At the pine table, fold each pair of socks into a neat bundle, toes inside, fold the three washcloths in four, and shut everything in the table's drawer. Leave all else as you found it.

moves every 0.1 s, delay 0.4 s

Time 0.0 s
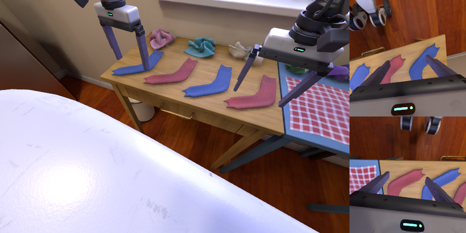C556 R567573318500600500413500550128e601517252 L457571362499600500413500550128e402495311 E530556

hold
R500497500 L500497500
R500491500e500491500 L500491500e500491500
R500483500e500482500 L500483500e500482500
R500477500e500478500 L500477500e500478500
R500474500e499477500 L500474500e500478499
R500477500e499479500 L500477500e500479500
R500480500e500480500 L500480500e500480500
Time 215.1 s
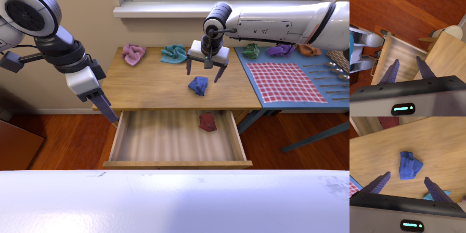C558 R532599368506594533406495533122e585522300 L445584306500600497444503583061e379532277 E500558

R495514498501500501500
R497515499
R499517500
R499517500
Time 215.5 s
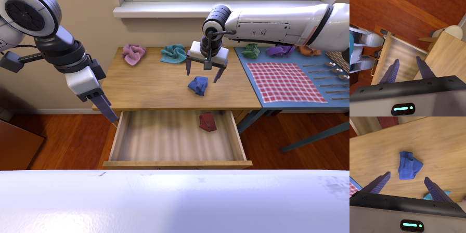C558 R532600368506594533406495533122e585522300 L445584306500600497444503583061e379533277 E500558

R500515500
R500512500
R500506500
hold
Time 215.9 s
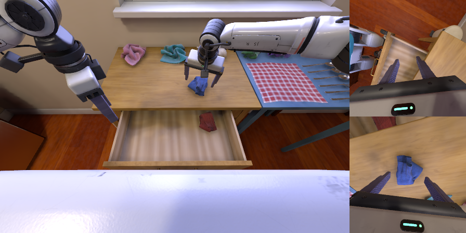C558 R530607368506594534406494533122e585526300 L445584306500600497444503583061e379533277 E500558

hold
R500503500500500501487
hold
hold
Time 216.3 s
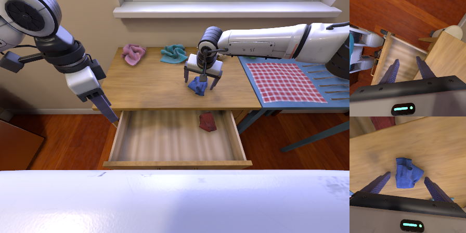C558 R530610368506594534406494533122e584528301 L445584306500600497444503583061e379533277 E500558

hold
R499503500500500501500
hold
R497502500500499502486
hold
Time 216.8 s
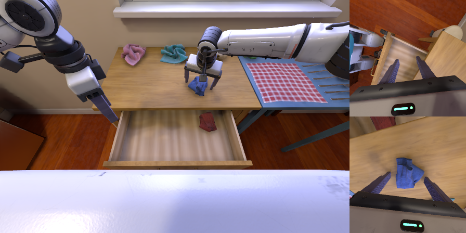C558 R531611368507594534406495534110e584528301 L445584306500600497444503583061e379533277 E500558

R497502501501500502500
R497502501
R497502501500499501486
hold
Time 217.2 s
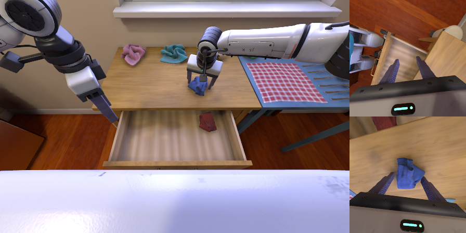C558 R531611368507594533406495534096e583528301 L445584306500600497444503583061e379533277 E500558

hold
R498502500501500502497
hold
R498502500
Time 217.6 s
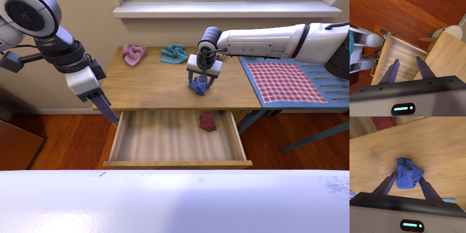C558 R531611368507594533406495534083e583528301 L445584306500600497444503583061e379533277 E500558

hold
R498502500500500501490
R498502500500500501490
R497502500500499501497
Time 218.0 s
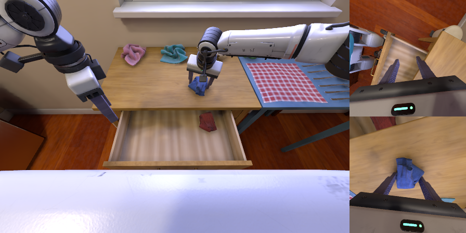C558 R531611368507594534406495534080e584528301 L445584306500600497444503583061e379533277 E500558

hold
hold
hold
hold
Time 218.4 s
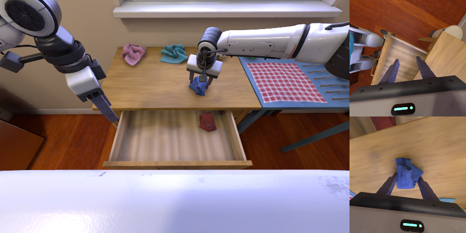C558 R531611368507594534406495534071e583528301 L445584306500600497444503583061e379533277 E500558

hold
R498501501500500502490
R498501501500500502490
R499501500500500501495
hold
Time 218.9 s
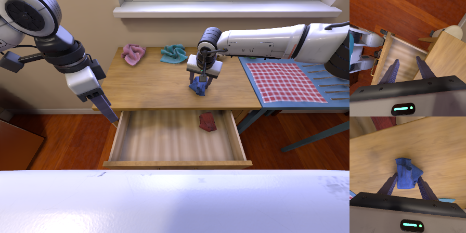C558 R531611368507594534406495534069e583528301 L445584306500600497444503583061e379533277 E500558

hold
hold
R499501500500500500490
R499502500500500500490
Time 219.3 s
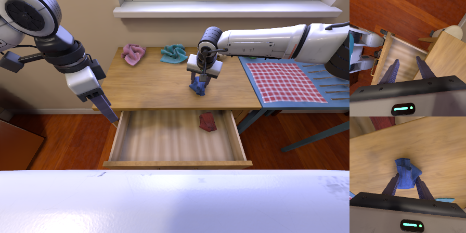C558 R530611368506594534406494534054e584528301 L445584306500600497444503583061e379533277 E500558

R499501500500500501496
hold
hold
hold
R499501500500500500490
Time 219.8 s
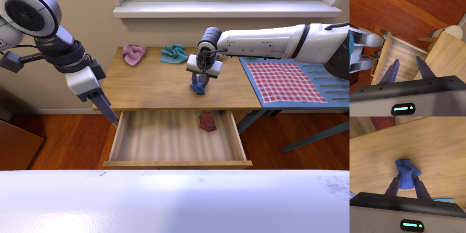C558 R530611368507594534406494534041e584528301 L445584306500600497444503583061e379533277 E500558

R499501500500500500490
R500501500500500500495
hold
hold
hold
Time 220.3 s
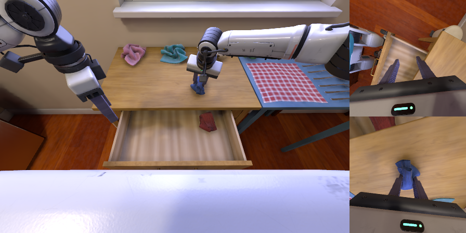C558 R530611368506594534406494534032e584528301 L445584306500600497444503583061e379533277 E500558

hold
hold
hold
hold
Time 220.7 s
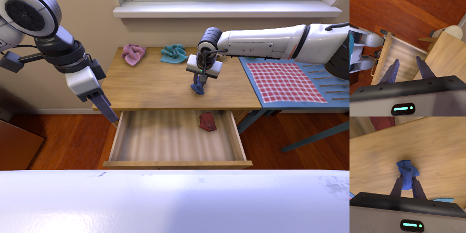C558 R530611368506594534406494534027e584528301 L445584306500600497444503583061e379533277 E500558

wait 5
R500497500
R499493499
R498489498
R498486498
R498486498
R499487498
R499489498
R499490499
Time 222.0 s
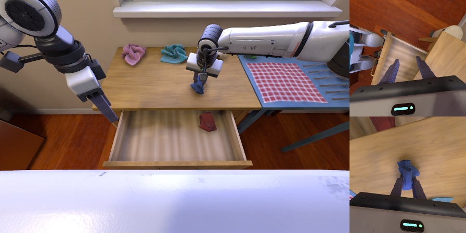C558 R530609367506594534406494534027e584527301 L445584306500600497444503583061e379533277 E500558

R499495499
hold
hold
R497498495500498500500
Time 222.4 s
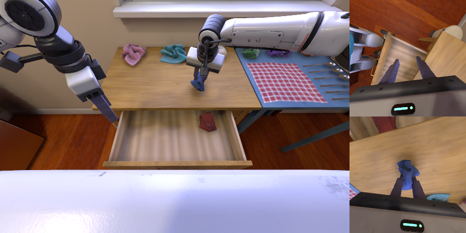C558 R529603366506594534406494534027e585524300 L445584306500600497444503583061e379533277 E500558

R495496489500497500500
R494495487500497499500
R492496486500497499500
R491496484500496499500
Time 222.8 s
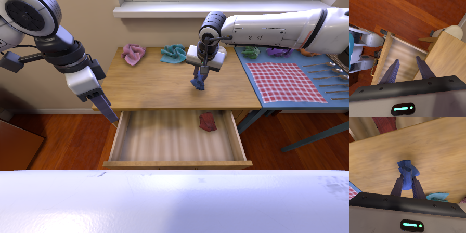C558 R529601366506594534406494534027e585523300 L445584306500600497444503583061e379533277 E500558

R491496482500495499500
R491496481500495500500
R491497481499496500500
R491498479499496499500
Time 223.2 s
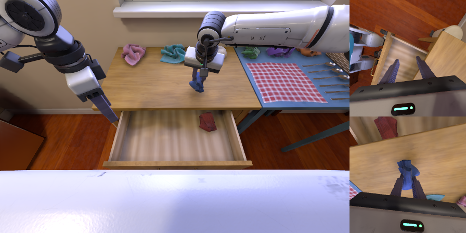C558 R526600360505594534405495529027e586522299 L445584306500600497444503583061e379533277 E500558

R490498478500495499500
R489499476500495499500
R489501474499495499500
R489502472499495499500e497494500
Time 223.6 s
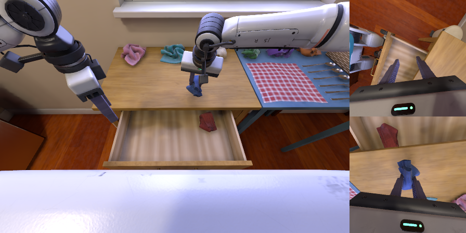C558 R522598352504594534403496523027e587520299 L445584306500600497444503583061e379533277 E500558

R488503469500496499500
R487504467500496499500
R488506467499495499500
R489507470499495499500
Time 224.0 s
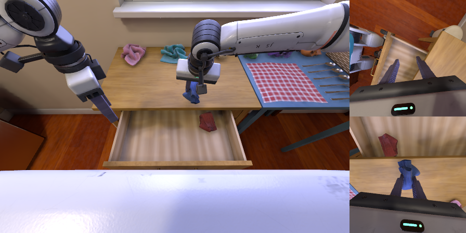C558 R517598342503594534401497515027e587519299 L445584306500600497444503583061e379533277 E500558

R490508472499496499500
R492508477500496499500
R495509483500495500500
R497513489
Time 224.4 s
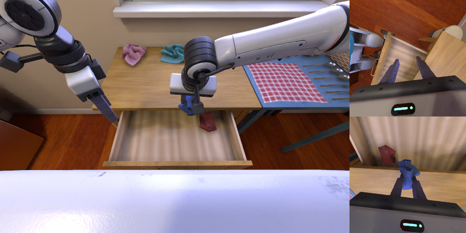C558 R512599328502594535400499508027e584517299 L445584306500600497444503583061e379532277 E500558

R499517494499499500500
R500524496
R500529498
R500532498
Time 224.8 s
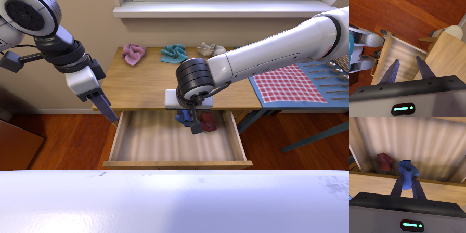C558 R509603317500594535400500501027e580518301 L445584306500600497444503583061e379532277 E500558

R500532498
R500530499
R500526501
R500523507
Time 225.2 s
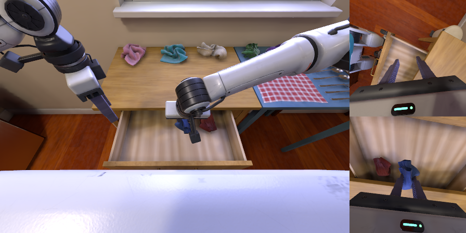C558 R508613315500594534400500500027e578524302 L445584306500600497444503583061e379532277 E500558

R500521512
R500518517
R500514519
R501509520
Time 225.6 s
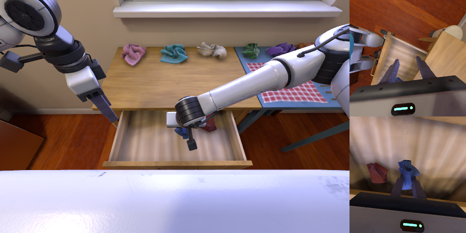C558 R508626315500594534400500500027e576533303 L445584306500600497444503583061e379532277 E500558

R500506520
R500504519
R500504516
R500507512
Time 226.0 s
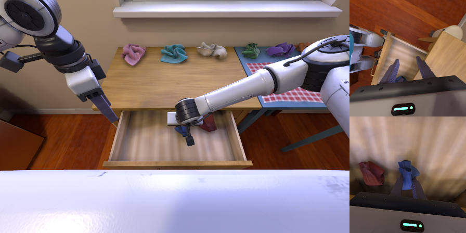C558 R508635322500594534400500500027e575538303 L445584306500600497444503583061e379532277 E500558

R500509507e494501501
R500506503e495499501
Re499501500
hold
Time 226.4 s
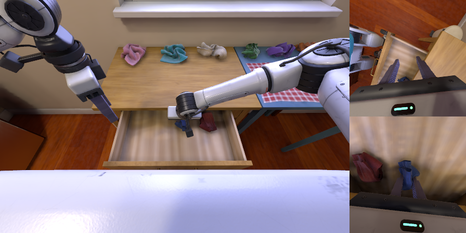C558 R508637330500594534400500500027e575539303 L445584306500600497444503583061e379532277 E500558

hold
R500498500501500500525
R500496500500500500540
R500496501500500500540
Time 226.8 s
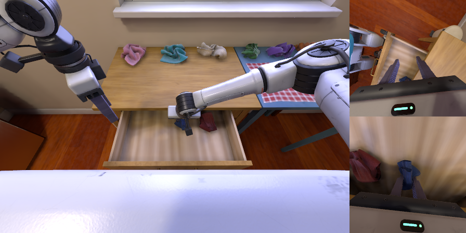C558 R508640332500594534400500500027e574539303 L445584306500600497444503583061e379533277 E500558

R500496501500500500540
R500495499500500500540
R500492497500500500540
R500487495500500500528
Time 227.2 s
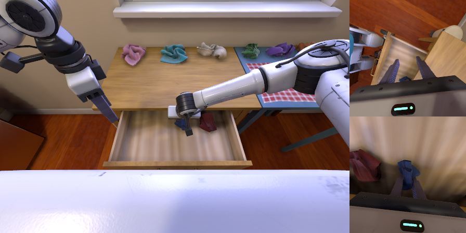C558 R508639332500594534400500500027e574539303 L445584306500600497444503583061e379533277 E500558

R499483493
R500481491
R500480489
R500480490
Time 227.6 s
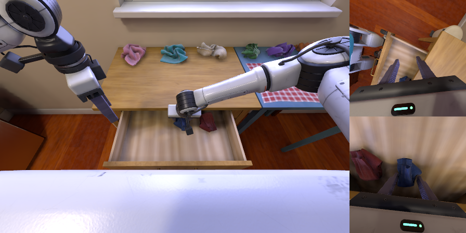C558 R509636332500594534400500500067e575537303 L445584306500600497444503583061e379533277 E500558

R500483491
R500490495
hold
R500500500
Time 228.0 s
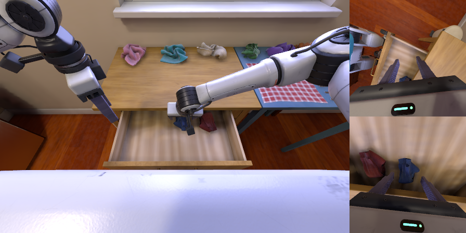C558 R508628328500594534400500500095e576532303 L445584306500600497444503583061e379533277 E500558

hold
R500501500500500500477
R501501501
R502501502500500500460
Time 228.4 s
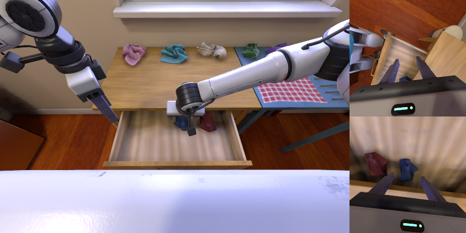C558 R508623325500594534400500500095e577530303 L445584306500600497444503583061e379533277 E500558

R503502503500500500460
R503504504500500499460
R503506504500500499460
R501508503500500500471
R501511503
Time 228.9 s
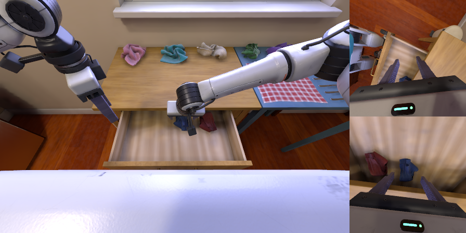C558 R509624326500594534400500500085e578530303 L445584306500600497444503583061e379533277 E500558

R500514503
R500515502
R500513501
R500508500
